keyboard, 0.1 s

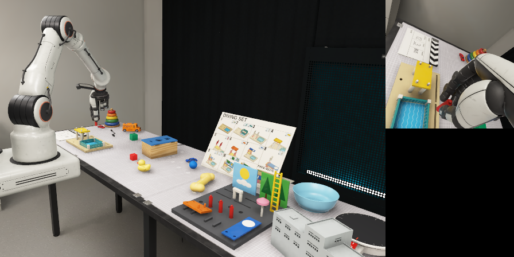R -551 411 1779, -2 100 3, -37 -3 93, 4, tips 22 55 176, 34 81 177, 8 78 177, -15 59 82, -31 59 75. Base. Camera 587, 1 25 97, 100 -3 0

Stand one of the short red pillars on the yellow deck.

> a19 r1 w16 q2 x4
